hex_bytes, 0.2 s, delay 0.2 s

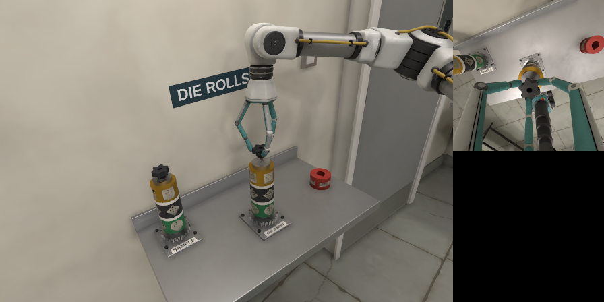R 61 369 667, -6 100 -5, 96 4 -28, 40, tips 0 -23 198, 24 15 199, -24 15 199. Base. Camera 1444, -5 48 88, 100 10 0

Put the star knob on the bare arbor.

7EE7EF800800800800DB4800800800800800800800800800800800800
